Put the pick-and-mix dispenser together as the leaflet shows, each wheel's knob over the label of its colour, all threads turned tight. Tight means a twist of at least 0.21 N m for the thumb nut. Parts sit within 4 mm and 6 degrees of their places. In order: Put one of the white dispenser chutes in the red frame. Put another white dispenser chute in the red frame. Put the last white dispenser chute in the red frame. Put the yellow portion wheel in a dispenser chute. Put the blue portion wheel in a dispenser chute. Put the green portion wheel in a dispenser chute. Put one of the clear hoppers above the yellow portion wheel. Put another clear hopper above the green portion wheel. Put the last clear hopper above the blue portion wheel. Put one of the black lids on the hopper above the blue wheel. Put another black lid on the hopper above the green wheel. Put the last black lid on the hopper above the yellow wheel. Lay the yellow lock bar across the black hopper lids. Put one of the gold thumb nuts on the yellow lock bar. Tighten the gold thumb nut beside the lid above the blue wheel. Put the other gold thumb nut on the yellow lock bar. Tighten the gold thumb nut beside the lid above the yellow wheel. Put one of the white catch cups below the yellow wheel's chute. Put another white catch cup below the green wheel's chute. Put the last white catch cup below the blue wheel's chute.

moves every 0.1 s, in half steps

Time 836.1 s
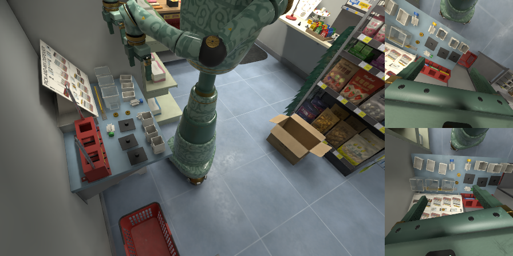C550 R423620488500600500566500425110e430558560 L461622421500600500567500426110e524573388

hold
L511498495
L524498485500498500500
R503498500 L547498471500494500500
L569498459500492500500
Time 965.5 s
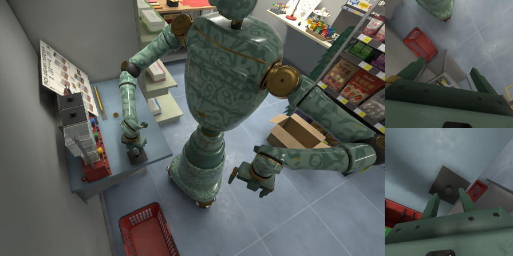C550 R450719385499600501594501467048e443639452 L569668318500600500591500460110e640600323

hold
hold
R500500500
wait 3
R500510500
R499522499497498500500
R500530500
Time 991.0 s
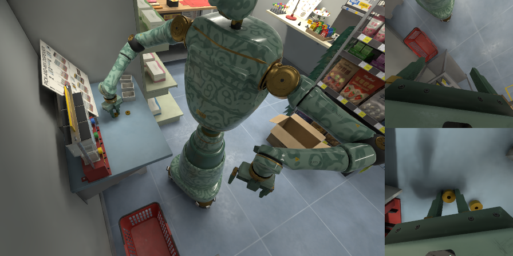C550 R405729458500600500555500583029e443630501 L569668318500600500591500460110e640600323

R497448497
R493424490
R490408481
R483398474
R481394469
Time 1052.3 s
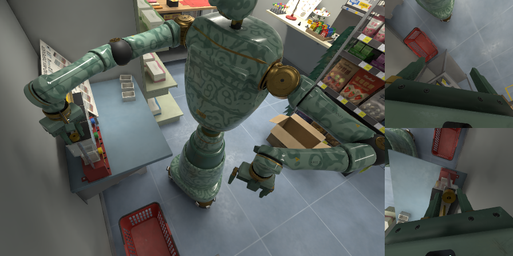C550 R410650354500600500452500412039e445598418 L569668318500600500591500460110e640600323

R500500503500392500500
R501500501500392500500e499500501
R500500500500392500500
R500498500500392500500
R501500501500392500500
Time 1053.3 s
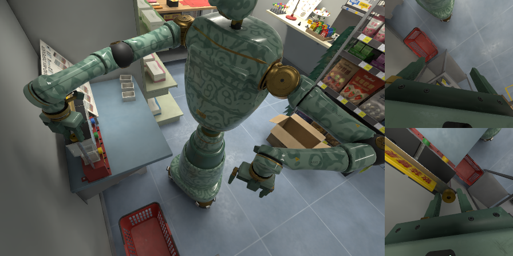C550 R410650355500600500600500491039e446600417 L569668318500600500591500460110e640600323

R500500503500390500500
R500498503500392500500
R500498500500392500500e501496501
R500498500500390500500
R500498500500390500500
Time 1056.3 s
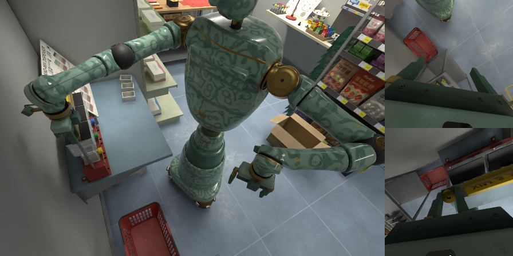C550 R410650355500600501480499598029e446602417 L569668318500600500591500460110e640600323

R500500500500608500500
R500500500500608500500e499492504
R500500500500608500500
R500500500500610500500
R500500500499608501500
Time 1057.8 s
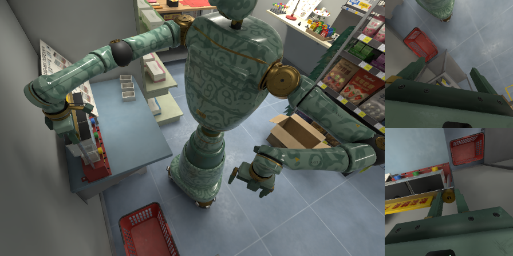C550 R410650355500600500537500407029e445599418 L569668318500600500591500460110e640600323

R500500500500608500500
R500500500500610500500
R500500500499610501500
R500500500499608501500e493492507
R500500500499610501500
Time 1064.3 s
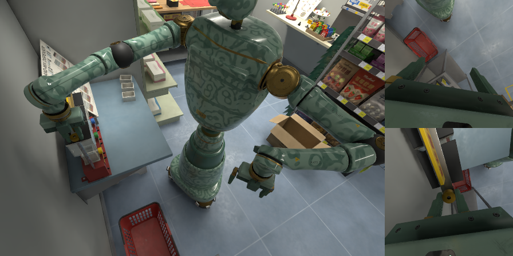C550 R410650355500600501596500529029e446600417 L569668318500600500591500460110e640600323

R500500500499608501500
R500500500499610501500
R500500500497610500500
R500500500499610499500
R500500500500610500500
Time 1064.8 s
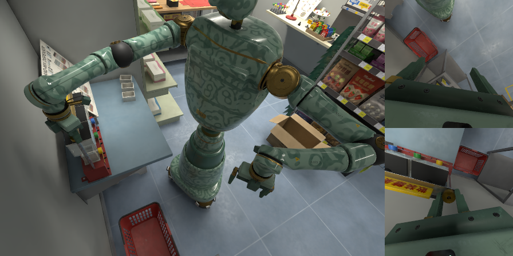C550 R410650355501600500576500435029e445600417 L569668318500600500591500460110e640600323

R500500500500608500500
R500500500499608501500e493492507
R500500500499610501500
R500500500500610500500
R500500500499608499500
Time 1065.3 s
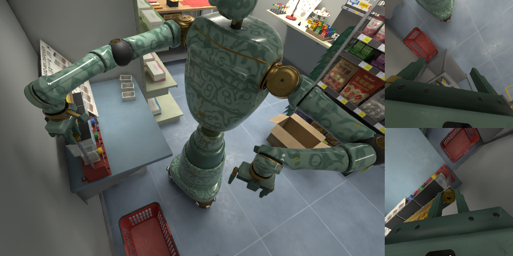C550 R410651355500600500487500401029e445598418 L569668318500600500591500460110e640600323

R500500500499608501500
R500500500499608501500
R501500501499602501500
R501500501500564500500
R501500501500524500500
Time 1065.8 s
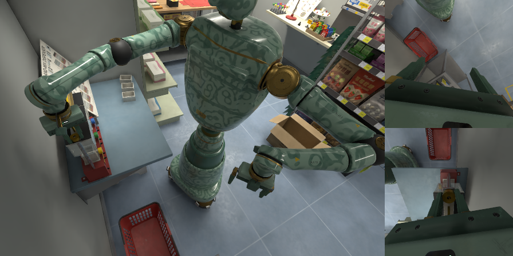C550 R410651355500600500421500438029e444598418 L569668318500600500591500460110e640600323

hold
hold
R501500501500500500510
hold
R500498500500492500500
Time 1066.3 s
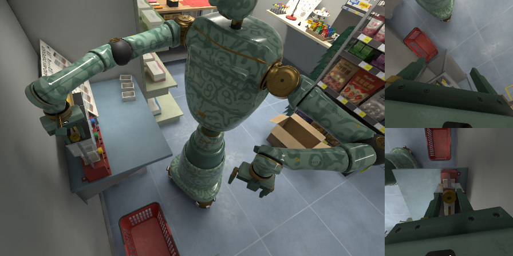C550 R410651355500600500421500438039e444598418 L569668318500600500591500460110e640600323

R499498501500456500500
R500498500500416500500
R501500501500394500500
R501500501500390500500
R499500501500390500500
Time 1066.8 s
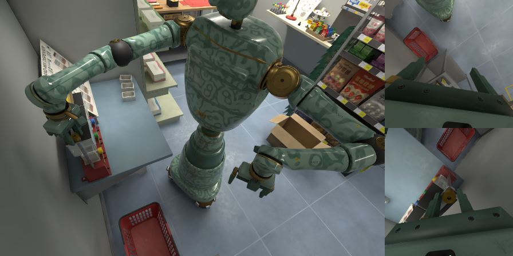C550 R410651355500600500489500401039e444599419 L569668318500600500591500460110e640600323

R500498500500390500500e500496497
R501498501501390501500
R501498501501392501500
R501500501501390499500
R500498500501392499500
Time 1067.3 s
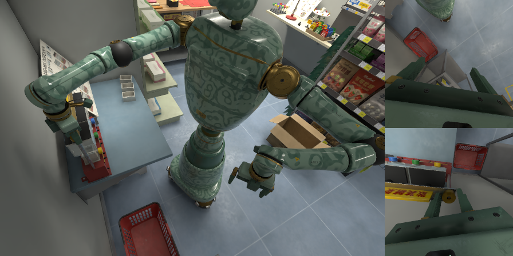C550 R410651355500600500577500437039e445599418 L569668318500600500591500460110e640600323

R500498500500394500500
R500500500500392500500
R499500501501392501500
R501500501501390501500
R501500501500390500500
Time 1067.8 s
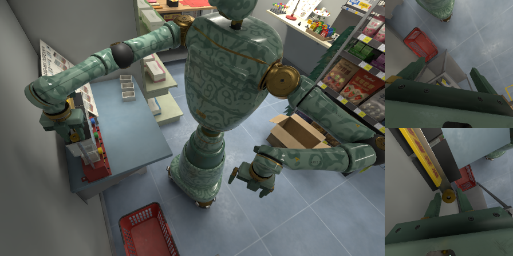C550 R410651355500600500595500531039e445601417 L569668318500600500591500460110e640600323

R500498500500392500500
R500498500500392500500
R500500500501392501500e501498501
R500500500500390500500
R499498501500392500500
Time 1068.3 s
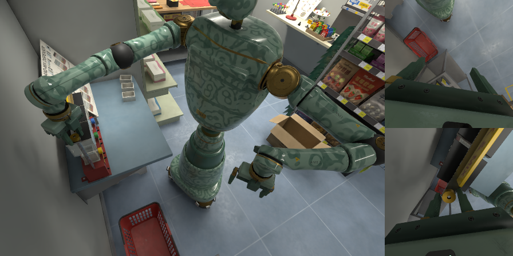C550 R410651354500600500527500596039e446601417 L569668318500600500591500460110e640600323

R500498503500392500500
R501498501500392500500
R500500500500392500500
R500500500500390500500
R500500500501392501500
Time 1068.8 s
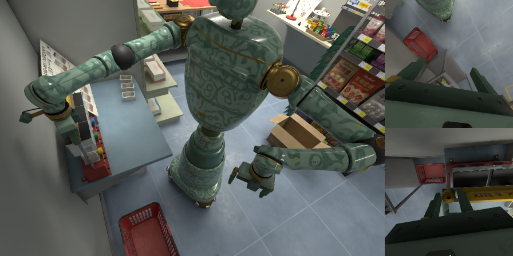C550 R410651355500600500434500575039e446602417 L569668318500600500591500460110e640600323

R500498500501392501500
R500498500500392500500
R500498500500398500500
R501500501500434500500
Re494496506
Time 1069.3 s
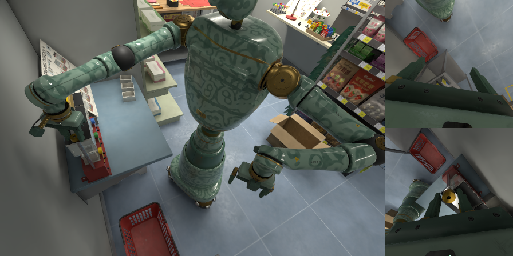C550 R410651355500600500400500507039e446603417 L569668318500600500591500460110e640600323

R501500501500496500500
R500498500500500500482
hold
hold
hold
R500498500500508500500
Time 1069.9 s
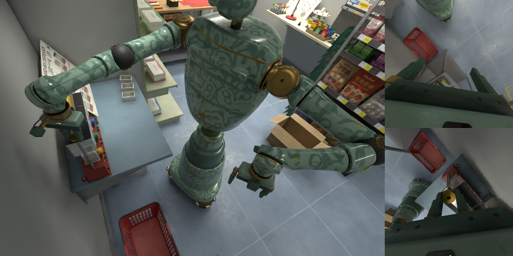C550 R410651355500600500400500507029e446602417 L569668318500600500591500460110e640600323

R500498500499544501500
R500498500497584500500
R500498500499606499500
R500498500500610500500
R500498500500608500500
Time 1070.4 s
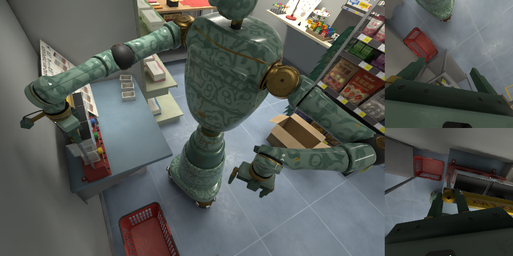C550 R410651355500600500429500570029e446602417 L569668318500600500591500460110e640600323

R500498500499608501500
R500498500499610501500
R500498500500608500500
R500498500500608500500
R500498500499610501500e496492504
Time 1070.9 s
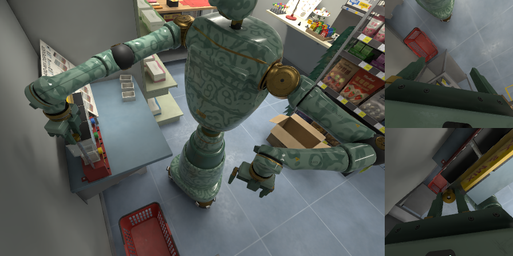C550 R410651355500600501519499598029e446602417 L569668318500600500591500460110e640600323

R500498500499608501500
R500498500497608500500
R500498500499608499500
R500498500500610500500
R500498500500608500500
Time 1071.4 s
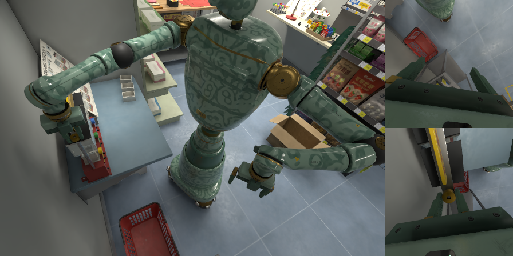C550 R410651355500600501593500538029e446600417 L569668318500600500591500460110e640600323

R501498501499608501500
R501500501499608501500
R501500501500610500500
R501500501500610500500
R501500501499608499500e496492504
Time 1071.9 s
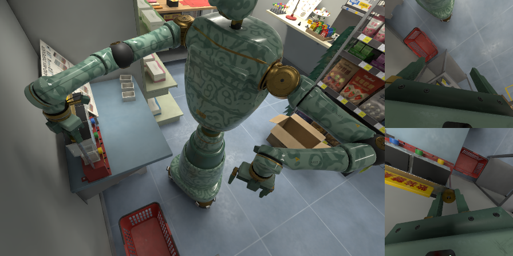C550 R410651355500600501582500443029e445600417 L569668318500600500591500460110e640600323

R501500501497608500500
R501500501499608501500
R501500501500608500500
R501500501499610499500
R501500501499610499500
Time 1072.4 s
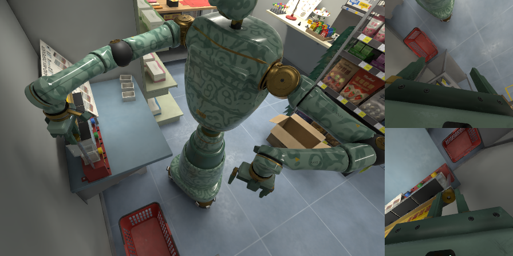C550 R410651355500600500498500400029e445599418 L569668318500600500591500460110e640600323

R501500501500608500500
R501500501500608500500
R501500501500602500500
R501500501500566500500
hold
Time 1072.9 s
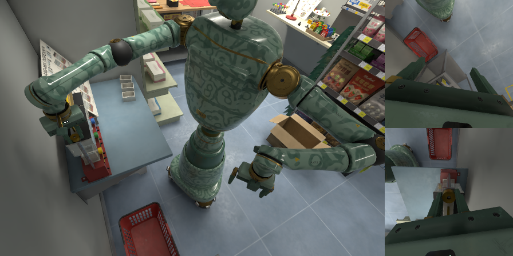C550 R410651355500600500422500437029e445598418 L569668318500600500591500460110e640600323

hold
hold
R501500501499500501510
R501500501499500501509
hold
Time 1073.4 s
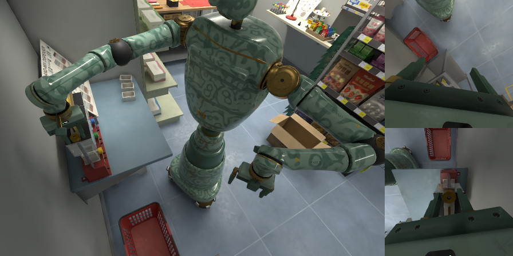C550 R410651355500600500421499439039e444599419 L569668318500600500591500460110e640600323

hold
R500498500500474500500e499492496
R500498500501432499500
R500498500500400500500
R499498501500388500500
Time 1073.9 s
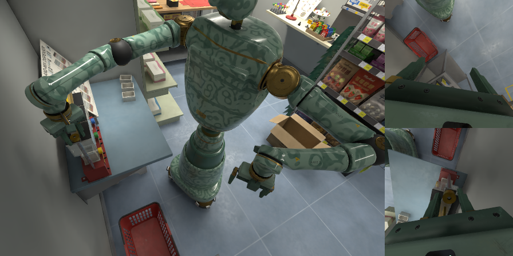C550 R410651354500600500453500412038e444598418 L569668318500600500591500460110e640600323

R497500503500384500500
R500500500500386500500
R501500501500386500500
R501498501500388500500
R500498500500388500500
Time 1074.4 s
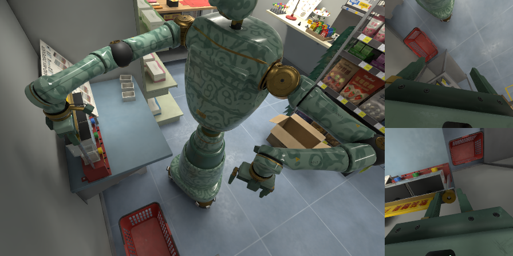C550 R410651355500600500552499414038e445600418 L569668318500600500591500460110e640600323

R500500500500386500500
R501500501501386501500
R501500501501388501500
R500500500501386499500e507494493
R500498500501386499500
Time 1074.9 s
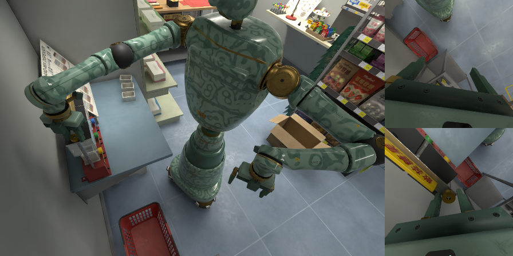C550 R410651355501600501600499500038e446600417 L569668318500600500591500460110e640601323

R500498500500386500500
R500500500500386500500
R499500501500386500500
R500498500500388500500
R501498499500410500500
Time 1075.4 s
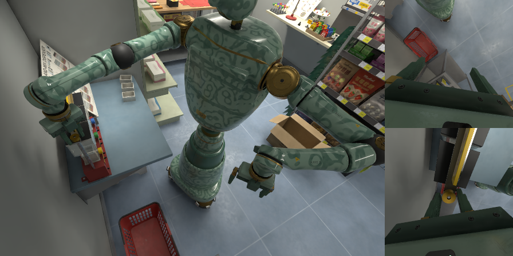C550 R410651355500600501551499586038e446601416 L569668318500600500591500460110e640601323

R501500501500454500500
R501500501499488501500
hold
R499498501500500500482
hold
